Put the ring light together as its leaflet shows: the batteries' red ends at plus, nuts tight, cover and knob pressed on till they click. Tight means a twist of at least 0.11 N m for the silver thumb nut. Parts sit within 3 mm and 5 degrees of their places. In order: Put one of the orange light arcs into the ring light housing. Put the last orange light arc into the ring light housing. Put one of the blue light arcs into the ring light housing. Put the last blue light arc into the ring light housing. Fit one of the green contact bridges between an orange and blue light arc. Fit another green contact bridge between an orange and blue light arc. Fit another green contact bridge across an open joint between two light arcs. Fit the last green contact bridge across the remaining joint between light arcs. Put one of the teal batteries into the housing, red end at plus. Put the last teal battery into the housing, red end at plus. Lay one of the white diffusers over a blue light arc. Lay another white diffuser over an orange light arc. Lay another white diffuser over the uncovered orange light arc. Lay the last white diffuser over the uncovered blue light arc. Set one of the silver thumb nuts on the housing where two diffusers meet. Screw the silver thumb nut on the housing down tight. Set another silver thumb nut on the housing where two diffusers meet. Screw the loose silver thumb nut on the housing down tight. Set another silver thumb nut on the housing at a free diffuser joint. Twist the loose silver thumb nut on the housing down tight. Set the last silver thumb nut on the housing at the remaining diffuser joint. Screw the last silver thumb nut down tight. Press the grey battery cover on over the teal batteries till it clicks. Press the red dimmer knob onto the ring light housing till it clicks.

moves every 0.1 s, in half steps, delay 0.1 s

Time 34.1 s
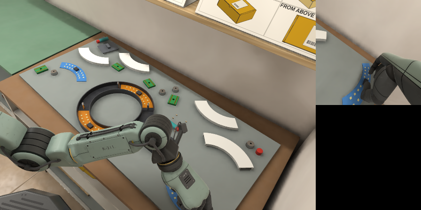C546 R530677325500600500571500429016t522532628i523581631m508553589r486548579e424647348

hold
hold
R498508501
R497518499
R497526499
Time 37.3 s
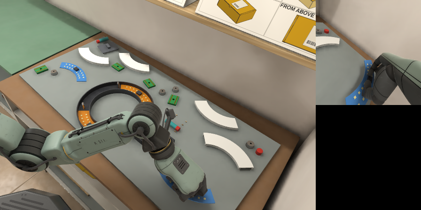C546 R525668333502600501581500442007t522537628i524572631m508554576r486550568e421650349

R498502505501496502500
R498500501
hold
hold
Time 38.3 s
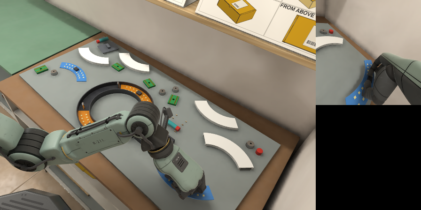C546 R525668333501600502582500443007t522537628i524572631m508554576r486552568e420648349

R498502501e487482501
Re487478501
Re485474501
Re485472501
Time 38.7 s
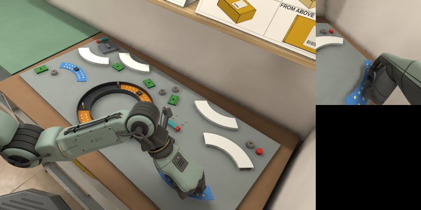C546 R525668333501600502582501443007t522537628i524572631m508554576r486552568e417643349

Re487472501
Re487472501
Re487470501
Re487468501
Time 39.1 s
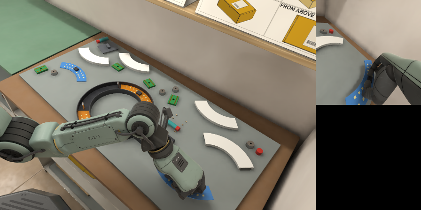C546 R525668333501600502582501443007t522537628i524572631m508554576r486552568e415636349

Re487468501
R500498500e489472500
Re492476501
Re494482500
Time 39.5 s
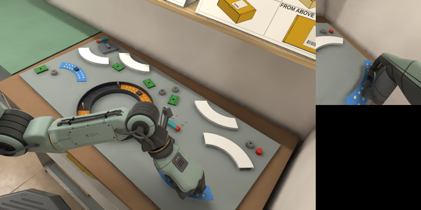C546 R525668333501600502582501443007t522537628i524572631m508554576r486552568e413629349

Re494486500
R500498500
hold
hold
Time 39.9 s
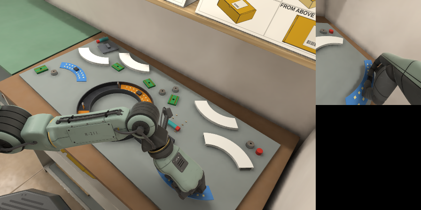C546 R525668333501600502582500443007t522537628i524572631m508554576r486552568e413627349

hold
R496498506501498497500
R492498514501492497500
R483498530502480499500
R473498549504468499500
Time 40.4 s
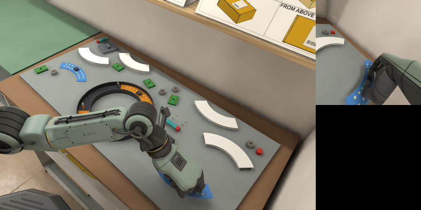C546 R524668335502600502584500446007t522537628i524572631m508554576r486552568e411629350

R465500565506460498500
R461500572506454498500t502510496i501491496
R459500578506452500500
R460500580508452499500
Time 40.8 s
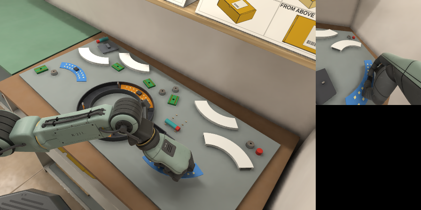C546 R516668350502600506597500477007t522537629i524572631m508554576r486552568e401635351

R461500579509450501500
R461500577509450501500
R461498577509450501500
R461500577508450503500
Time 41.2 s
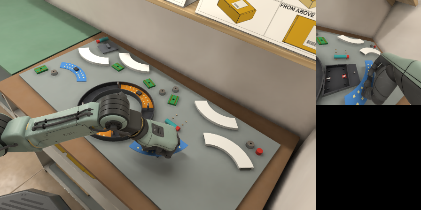C546 R507668368499599511599500515007t523537629i524572631m508554576r486552568e396637352

R461500579508450503500
R461500579508452503500
R463500576508452505500
R464500574507454506500
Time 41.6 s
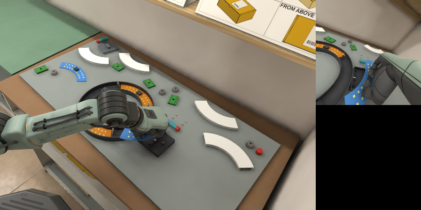C546 R498668385492599514587500550007t523537629i524572631m508554576r486552568e397637354

R470504563506462504500
R478510549505470502500
R485518529503482503500
R492520514501492504500
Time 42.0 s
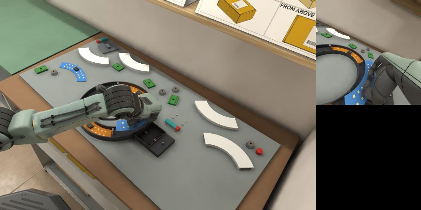C546 R492670398486598514570500571007t523537629i524573631m508554576r486552568e399636357

R498516505
R500508500
hold
hold
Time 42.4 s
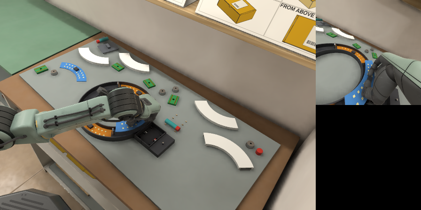C546 R491673399484598514569501573007t523537629i524573631m508554576r486552568e399636357

R500500500
hold
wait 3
R498510501502498499500
R496518500
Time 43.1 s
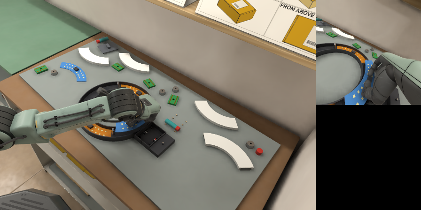C546 R492673399485598514569500573007t523537629i524573631m508554576r486552568e399636357

R496518500
R500512500
R502510499
R503508497
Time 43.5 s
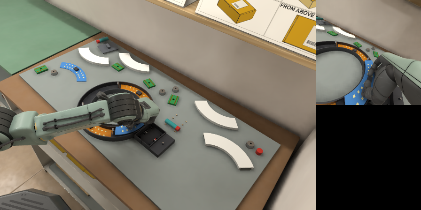C546 R491677399484598515568500573007t523537629i524573631m508554576r486552568e398636357

R501508497
R500508500
R499510503495500493500
R497512503489500487500
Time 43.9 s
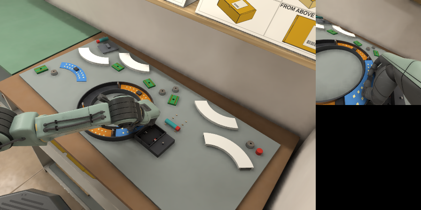C546 R491679398484598515568500573007t523537629i524573631m508554576r486552568e398636356

R496512501485500484500
R496510501485500484500
R499506503489500489500
R499504503493500494500
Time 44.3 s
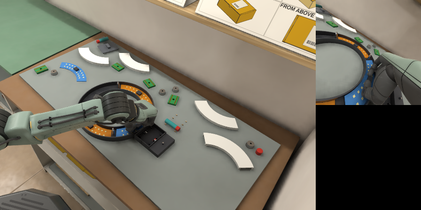C546 R491682399496600504568500573007t523537629i524573631m508554576r486552568e392639358

R500502500
hold
hold
Rt501507497i502493497
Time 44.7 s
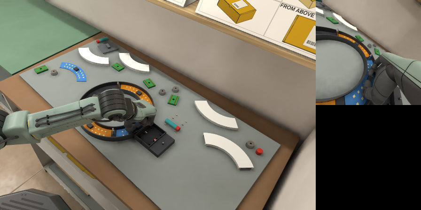C546 R491682399498600502568500573007t523537629i524573631m508554576r486552568e392639358

Rt500502499i500497499
Rt500499500i500501500
hold
Rt500499500i500501500
Rt500499500i500501500
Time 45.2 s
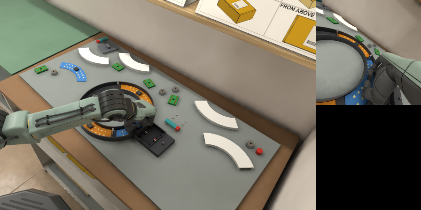C546 R491682399498600502568500573010t523535629i524574631m508554576r486552568e392639358

Rt500496500i499503499
Rt500493500i499508499m500499504r500498503
Rt500495500i499506500m500499507r500499506
Rt500499500m500500507r500499506
R500498500t500502500m500500507r500499506
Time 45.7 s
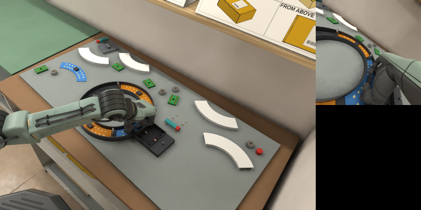C546 R491682399498600503568500573018t523529629i523581631m508553582r486551573e392639358

R500490500m500500506r500498505
R498478501m500499505r500498505
R494458507500504500500
R487444516500508500500
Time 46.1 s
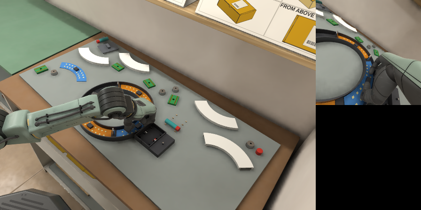C546 R491677399498600503569499572016t523531629i523581631m508552589r486548579e392639359

R467454536501520502500
R447474557503532503500
R433490572504538505500
R429498578504542505500
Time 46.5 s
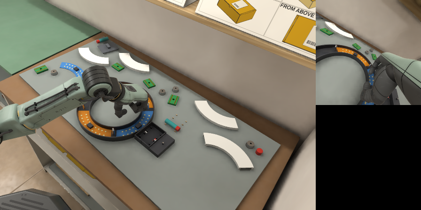C546 R482670408497600505581499559016t523531629i523581631m508552589r486548580e386641361

R428500576505544502500
R430502576507542502500
R430502576507542502500
R430500576505542502500
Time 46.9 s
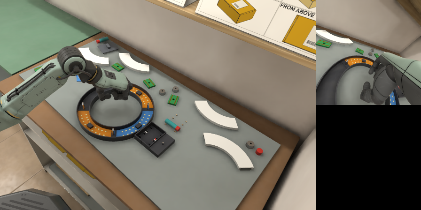C546 R465670428498599510597499525016t523531629i523581631m508552589r486548580e371644365

R430500576505542502500
R429500578507542502500
R427500579507544502500
R424500580507544502500
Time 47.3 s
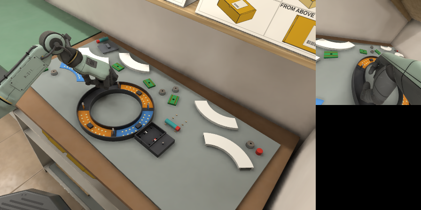C546 R449670445502599515600499491016t523531629i523581631m508552589r486548580e368644371

R422502583506544500500
R421502586506546500500
R420500588506548500500
R424500587506548500500
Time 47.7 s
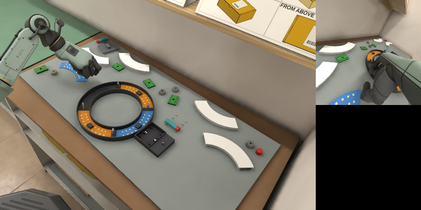C546 R431670464510598518590499456016t523531629i523581631m508552589r486548580e366640386

R428502581504544500500
R441508565504534500500
R456516547503524501500
R476524526501514502500
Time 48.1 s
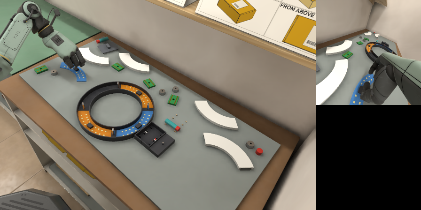C546 R419671478517597518576499435016t523531629i523581631m508552589r486548580e365634401

R492526512501506502500
R499520503
R500510500
hold
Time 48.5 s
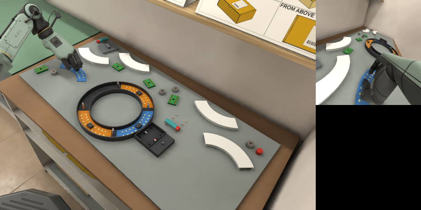C546 R417676480517597517573500431016t523531629i523581631m508552589r486548580e364631405

R500502500
hold
hold
hold
R500508500
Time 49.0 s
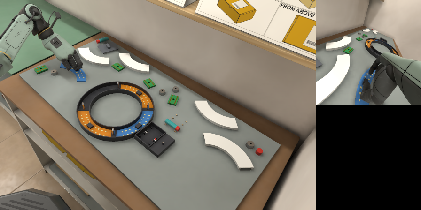C546 R417677480517597517573500431016t523531629i523581631m508552589r486548580e364631405

R500518500
R501526502
R501530502
R500522500
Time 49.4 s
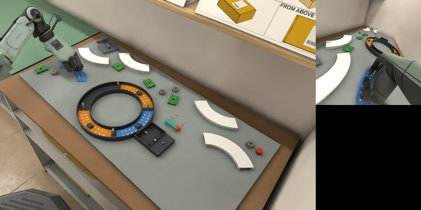C546 R417681481517597517573500431016t523531629i523581631m508552589r486548580e364632405

R499512498
hold
R500500500
hold
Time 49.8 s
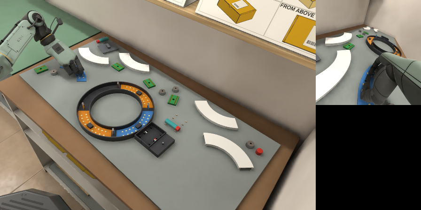C546 R417683480517597517573500431016t523531629i523581631m508552589r486548580e364632404

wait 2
Rt499501500i500498500
Rt500505500i501494500
Rt500505500
Ri501494500
Ri501494500
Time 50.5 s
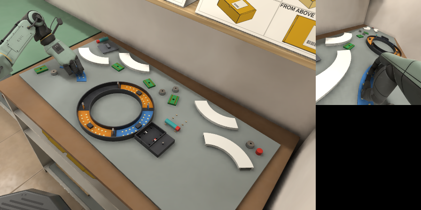C546 R417683480517597517573500431009t523535629i524576631m508552589r486548580e364632405

Rt500502500i501494500
Rt500500499i500498498
Rt500504497i500496496m500500497r500501497
Rt501508496i501493495m500500496r500500496
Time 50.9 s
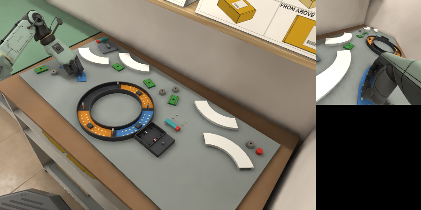C546 R417683480517597517573500431008t522535629i524572631m508552589r486548580e364632405

Rm500500496
R500498500t501509497i502490497m500500496r500500497
R500490500i502490496m500500496r500500497
R500478500m500500496r500500497
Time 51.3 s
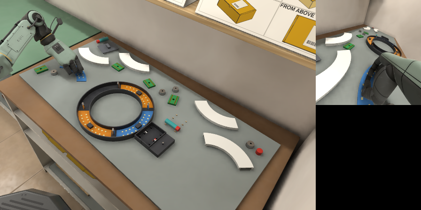C546 R417683480517597517573500431006t523536629i524572631m508552583r486548574e364632405

R503456497500496500500m500500496r500501497
R507436491500490500500m500500496r500501497
R517438477499476503500
R528456466495464504500m500501498r500501497
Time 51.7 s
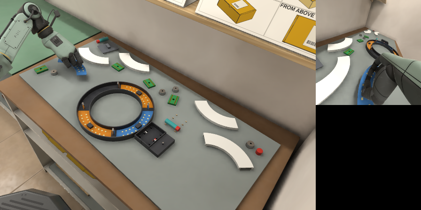C546 R419671478514597519579500439006t523536629i524572631m508552578r486549571e364634401

R536478459493454503500
R537494456494448502500
R537500452494448500500m500501499r500502499
R537498452494448500500
